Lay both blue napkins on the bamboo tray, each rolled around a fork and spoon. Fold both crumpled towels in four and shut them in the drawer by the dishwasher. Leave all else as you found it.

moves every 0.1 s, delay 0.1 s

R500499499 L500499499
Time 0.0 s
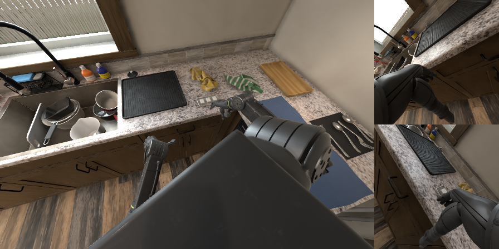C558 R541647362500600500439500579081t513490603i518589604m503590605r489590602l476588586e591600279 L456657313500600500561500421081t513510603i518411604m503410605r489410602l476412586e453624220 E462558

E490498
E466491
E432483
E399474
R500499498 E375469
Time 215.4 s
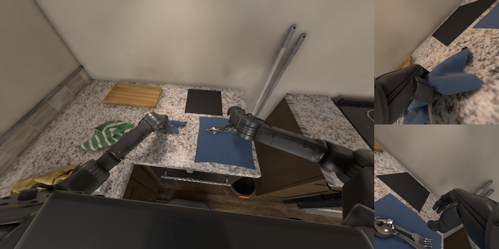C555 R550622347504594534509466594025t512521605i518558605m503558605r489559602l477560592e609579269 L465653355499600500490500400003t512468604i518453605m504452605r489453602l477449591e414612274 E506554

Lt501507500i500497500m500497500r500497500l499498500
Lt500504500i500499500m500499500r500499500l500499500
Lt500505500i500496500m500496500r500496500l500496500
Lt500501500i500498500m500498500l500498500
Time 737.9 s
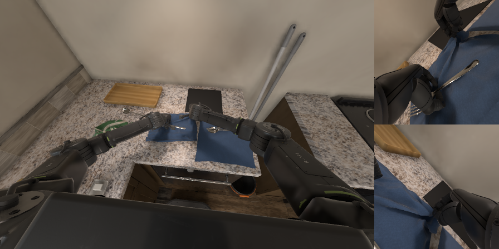C555 R504648374499599515495485599000t514545600i518550606m504546605r490541603l476543592e561587296 L469655359501600503481503402006t515474590i515448591m505464562r492466555l482467550e406597287 E506554

L501503499t500501501m500500501l500500501
Li500499500
hold
Lr500500499
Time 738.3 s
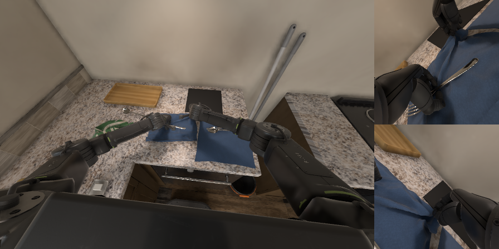C555 R504648374499599515495485599000t514545600i518550606m504546605r490541603l476543592e561587296 L469656359501600503481503402007t515475591i515447591m505463563r492466556l482467550e406598287 E506554

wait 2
Lt500499500i500502500
Lt500497499i500503499m500500499l500500499
Lt500496498i500504498m500500497r500500497l501500498
Lt500496498
Li500502499m500500497l501500498
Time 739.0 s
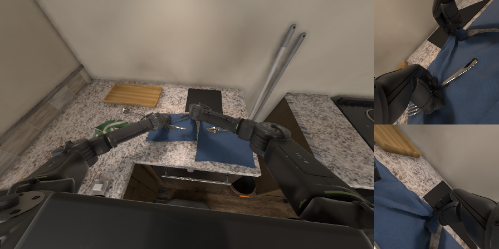C555 R504648374499599515495485599000t514545600i517550606m504546605r490541603l476543592e561587296 L469656359501600503481503402003t515472590i515449590m505464561r492466554l482467549e407598287 E506554

Li500502500m500500497r500500498l500500498
Lt500499500r500500498l500500498
Lt500498500i500502500m500500497r500500498l500500498
Li500502500r500500498l500499498
Lt500498500m500500498
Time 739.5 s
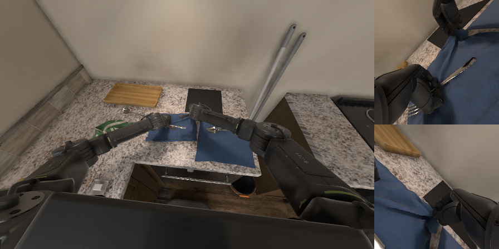C555 R504648374499599515495485599000t514545600i518550606m504546605r490541603l476543592e561587296 L469656359501600503481503402000t515469589i516452590m505463557r492466551l482467546e406598287 E506554

Lt500497500i500502500m500499498r500499498l500499498
hold
Li500503499l500499499
Lr500499499
Lt501497499
hold
L500499499
L500495499499500500500t500497499
L500489499
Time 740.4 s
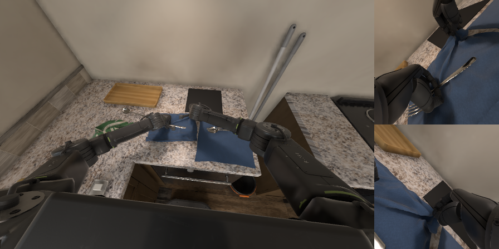C555 R504648374499599515495485599000t514545600i518550606m504546605r490541603l476543592e561587296 L469656359501600503481503402000t515468590i515452591m505462554r492465548l482465544e406598287 E506554

L498484501499499500500
L495481503i500503499
L489482508500498500500
L483483514501497500500
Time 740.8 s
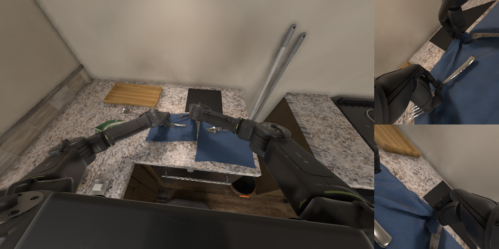C555 R504648374499599515495485599000t514545600i517550606m504546605r490541603l476543592e561587296 L468652360501600502482502402000t515468590i516453591m505463554r492465548l482465544e405596288 E506554

L480486520501496500500
L480489524501496500500e500489509
L487494525501495500500
L494496526501494500500
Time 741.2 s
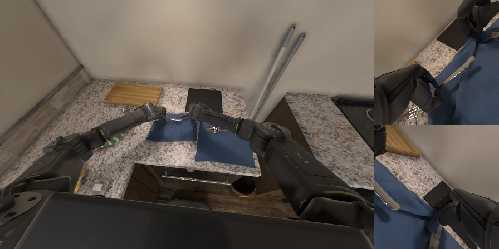C555 R504649374499599515495485599000t514545600i517550606m504546605r490541603l476543592e561587296 L461648367501600503486503401000t515468590i515453591m505463554r492465548l482465544e404593289 E506554

L500499527501493501500
L502499529501493501500
L503500529501492501500
L504500529501492500500
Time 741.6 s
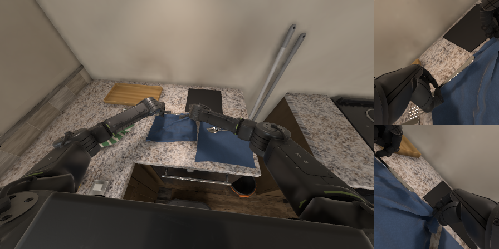C555 R504649374499599515495485599000t514545600i517550606m504546605r490541603l476543592e561587296 L460648376500600504494504400000t515468590i515453591m505463554r492465548l482465544e409592293 E506554

L507501529501491500500
L511503528502490500500
L515506526502490500500
L517509523502491500500
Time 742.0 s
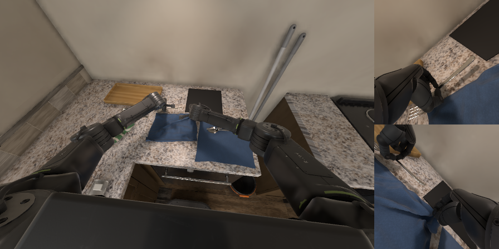C555 R504649374499599515495485599000t514545600i518550606m504546605r490541603l476543592e561587296 L462649386500600504504504400000t515468590i515453591m505463554r492465548l482465544e419592299 E506554

L514511518501493501500
L510514512501496501500
L505513507
L502513503
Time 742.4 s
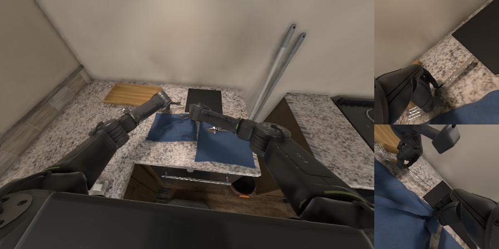C555 R504649374499599515495485599000t514545600i518550606m504546605r490541603l476543592e561587296 L466653393499600505512505401000t515468590i515453591m505463554r492465548l482465544e431592303 E506554

L500508501
hold
hold
hold
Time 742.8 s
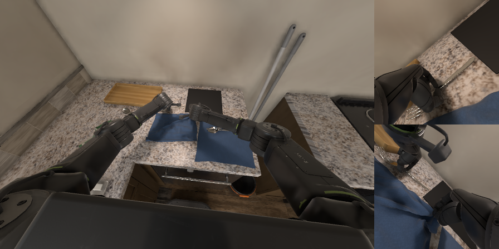C555 R504649374499599515495485599000t514545600i518550606m504546605r490541603l476543592e561587296 L467656394499600505512505401000t515468590i516453591m505463554r492465548l482465544e434593304 E506554

hold
hold
L500501498
Lt500499500i500501500
Lt500501500i500499500
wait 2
L500500498501500500500t500501500i500499500
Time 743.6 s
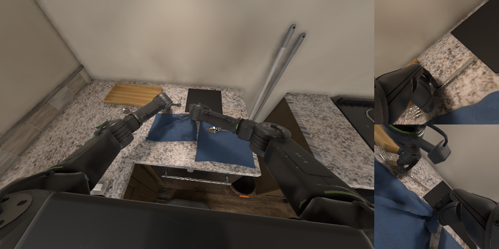C555 R504649374499599515495485599000t514545600i518550606m504546605r490541603l476543592e561587296 L467656394499600505512505401000t515469590i516452591m505463554r492465548l482465544e435593304 E506554

Lt500502500i500498500
Lt500508500i499493500m500500502r500500501l500500501
Lt500508501m500501504r500502503
Lt500505501i499495501m500501506r500501505l501502503
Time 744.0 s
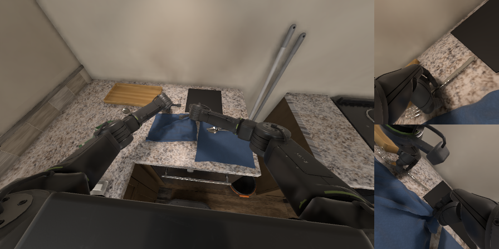C555 R504649374499599515495485599000t514545600i518550606m504546605r490541603l476543592e561587296 L467656393499600506512506401006t515473590i515448591m505463555r492465548l482465544e434593303 E506554

Lm500500505l500501503
Lm500500504r500501503
Lr500500502l500500501
Lr500500502l501501503
Lm500500501
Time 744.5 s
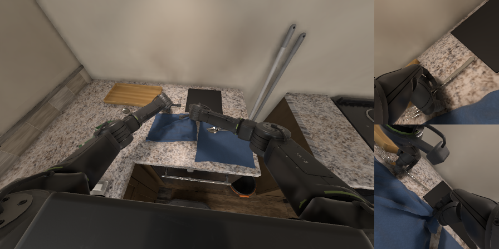C555 R504649374499599515495485599000t514545600i518550606m504546605r490541603l476543592e561587296 L467656393499600506512506401010t515476591i514445592m505464562r492466554l482467548e434593303 E506554

Ll500500501
Ll500500501
hold
hold
L501499498
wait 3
L500489497t500501500i500499500
L499478497t500503500i500498500
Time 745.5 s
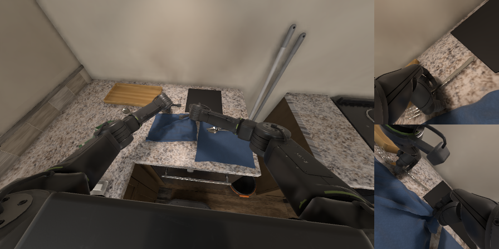C555 R504649374499599515495485599000t514545600i518550606m504546605r490541603l476543592e561587296 L467656393499600506512506401010t515476591i514445592m505464562r492466555l482467550e434593303 E506554

L496466494500501500500i500498500e478491502
L491460491i500498500e471489500
L480460484502504500500t499503500i499497500e456490493
L468463477504506500500
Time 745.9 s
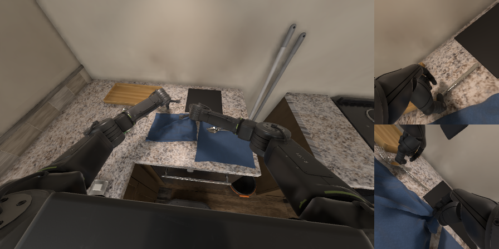C555 R504649374499599515495485599000t514545600i518550606m504546605r490541603l476543592e561587296 L465646392499600507511507401014t514479591i514442592m505463562r492466555l482467550e427591303 E506554

L457467471505508500500t499504500i499496500
L451471467505508500500t500502500i500498500
L450473467506508500500t500504500i500496500
L452475468506507500500t500502500i500498500
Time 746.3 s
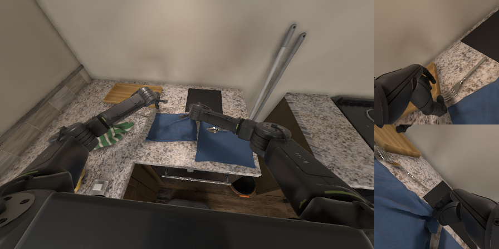C555 R504648374499599515495485599000t514545600i518550606m504546605r490541603l476543592e561587296 L452635383500599513503513401019t514483591i514438592m505463562r492466555l482467550e408588296 E506554

L454476469506506500500t499504500i499496500
L454476470506506500500t500502500i500498500
L453478470506505500500t500503500i500497500
L453479471506505499500t500502500
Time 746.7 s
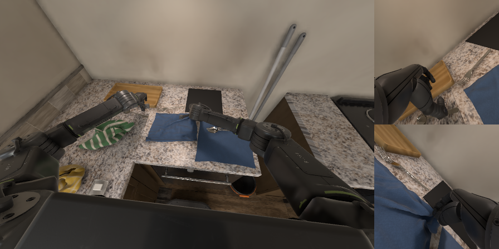C555 R504648374499599515495485599000t514545600i518550606m504546605r490541603l476543592e561587296 L436627374501598520496520402025t513486591i513435592m505463562r492466555l482467550e390582283 E506554

L456482472506504499500t499502500
L461484475505504499500i499499500
L469489480504503500500
L477492485503502500500t500501500
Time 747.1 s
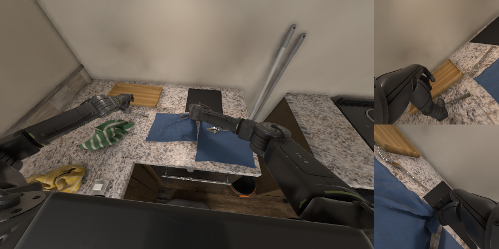C555 R504648374499599515495485599000t514545600i518550606m504546605r490541603l476543592e562587297 L422621365503596527491527404027t513488591i513433592m505463562r492466555l482467550e378573270 E506554

L487495491
hold
hold
hold
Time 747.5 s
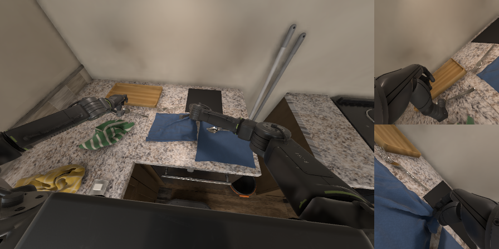C555 R504648374499599515495485599000t514545600i518550606m504546605r490541603l476543592e562587296 L417619363503596529490529405028t513489591i513433592m505463562r492466555l482467550e374567265 E506554

hold
Lt501501503i500497504m500500504r500500501
Lt501507509i501490510m499496519r499501512l500501503
Lt502514512i502483512m498476537r498491533l500500521
Lt499519509i503485508m498456537r496463545l498480538
Lt500514504i504489502m499456523r498443534l494450533
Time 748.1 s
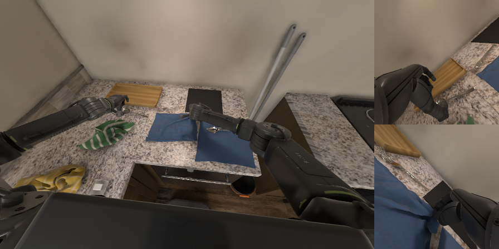C555 R504648374499599515495485599000t514545600i518550606m504546605r490541603l476543592e562587297 L417619363503596529490529405042t514496599i513422602m504460582r491468569l482469556e374567265 E506554

Lt499508500m500472508r499456515l494449516
Lm500484500r501476500l496464498
Lr501491498
Lt499501500
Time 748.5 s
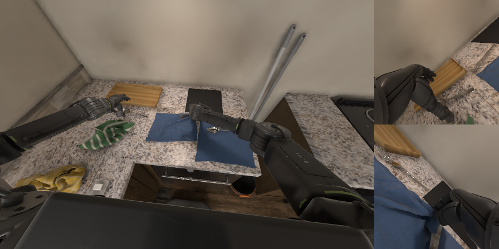C555 R504648374499599515495485599000t514545600i517550606m504546605r490541603l476543592e562587296 L417619363503596529490529405081t513510603i517411604m503416606r489415603l477419589e374567265 E506554

Ll500498499
hold
hold
R499493497501501500500 Ll500499500
R496486495503502500500
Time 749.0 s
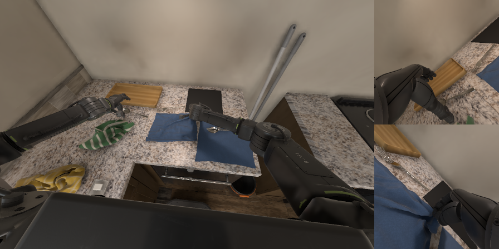C555 R504648374499599515495485599000t514545600i517550606m504546605r490541603l476543592e562587296 L417619363503596529490529405081t512511603i517411604m503411605r490410602l476413586e374567265 E506554

R493475492505503500500 Ll500499500
R490468490506504500500
R489463489507504500500
R488461489508503500500e502491504
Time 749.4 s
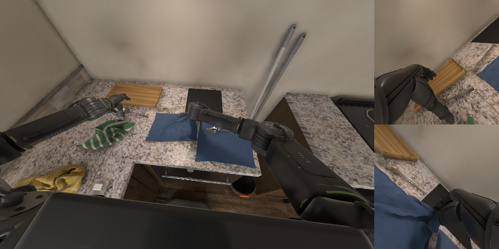C555 R502642373500598520498480598000t514545600i517550606m504546605r490541603l476543592e563586297 L417619363503596529490529405081t512511603i517411604m503411605r490410602l476413586e374567265 E506554

R488461489509503500500e501490505
R488461490509502500500
R488461489509502500500
R488461490509502500500
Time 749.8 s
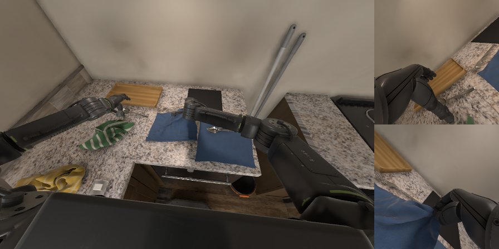C555 R498629370501596529501471596000t514545600i517550606m504546605r490541603l476543592e564584298 L417620363503596529490529405081t512511603i517411604m503411605r490410602l476412586e374567265 E506554

R488461490510502500500
R488461491510502500500
R489463492509502500500e494488506
R488465492508501500500e494463515
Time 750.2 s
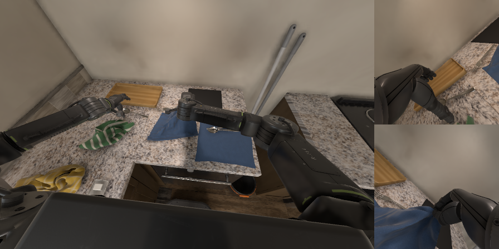C555 R493616367501592539503461592000t514545600i517550606m504546605r490541603l476543592e563581299 L417620363503596529490529405081t512511603i517411604m503411605r490410602l476412586e374567265 E506554

R490466493508501500500e491428523
R491464493508501499500e485404523
R494461494508503499500e476401515 Le501502501
R495460494508503499500e471410505
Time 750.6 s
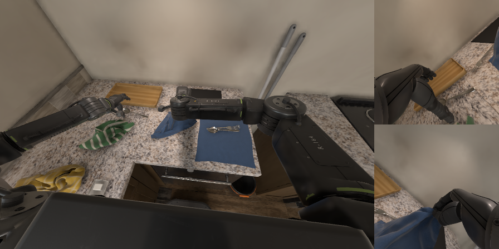C555 R489605365501588548504452587000t514545600i517550606m504546605r490541603l476543592e561563305 L417620363503596529490529405081t512511603i517411604m503411605r490410602l476412586e374567265 E506554

R495459495508503499500e469422497
R495459495509503499500m500490495e469434492
R495460496508503499500e472446489
R495463496507503499500e475455487
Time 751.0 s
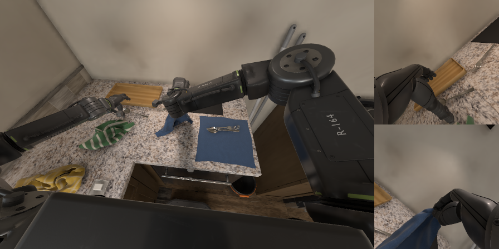C555 R487591364504582557506443582000t514545600i517550606m503546605r490541603l476543592e552536306 L417620363503596529490529405081t512511603i517411604m503411605r490410602l476412586e375567265 E506554

R496469496506502499500t503521486l500499500e480466488 Le500498502
R497476497505502499500i499476489e484475490
R498484497e490485494
R500491498e494493497
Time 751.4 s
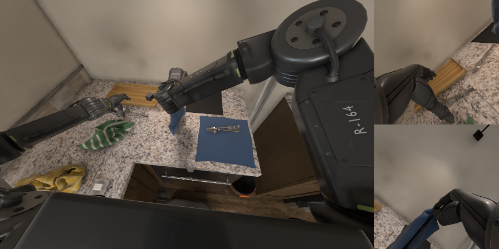C555 R485580364506577563508437577000t514545600i517550606m502545605r490541603l476542592e545522302 L417619363503596529490529405081t512511603i517411604m503411605r490410602l476412586e375567265 E506554

hold
Rt503521486
hold
hold
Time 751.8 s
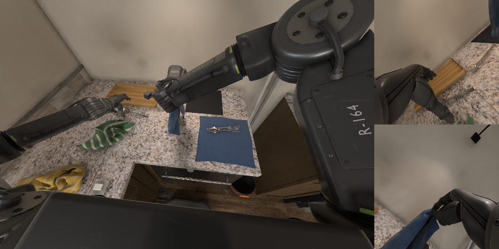C555 R485579363507577564508436576000t514545600i519550606m502544605r490541603l476542592e543520301 L417620363503596529490529405081t512511603i517411604m503411605r490410602l476412586e374567265 E506554

hold
hold
hold
hold
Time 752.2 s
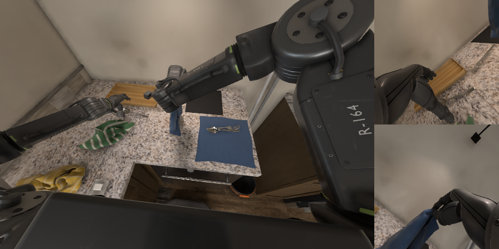C555 R485578363507577564508436576000t515545600i519550606m502544605r490541603l476542592e543520301 L417620363503596529490529405081t512511603i517411604m503411605r490410602l476412586e374567265 E506554

hold
hold
hold
hold
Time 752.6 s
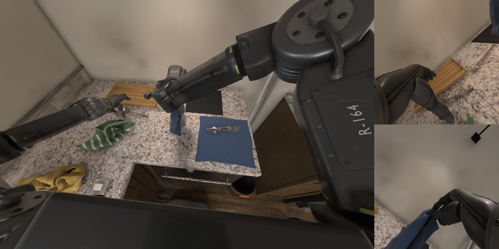C555 R485579363507577564508436576000t515545600i519550606m502544605r490541603l476542592e543520301 L417620363503596529490529405081t512511603i517411604m503411605r490410602l476412586e374567265 E506554

hold
hold
hold
hold
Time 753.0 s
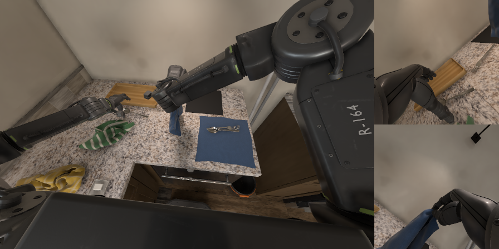C555 R485579363507577564508436576000t515545600i519550606m502544605r490541603l476542592e543520301 L417620363503596529490529405081t512511603i517411604m503411605r490410602l476412586e374567265 E506554

hold
hold
hold
hold
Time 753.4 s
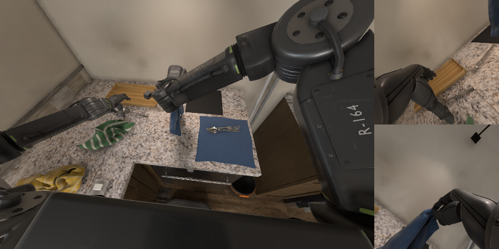C555 R485579363507577564508436576000t515545600i519550606m502544605r490541603l476542592e543520301 L417620363503596529490529405081t512511603i517411604m503411605r490410602l476412586e374567265 E506554

hold
hold
hold
hold
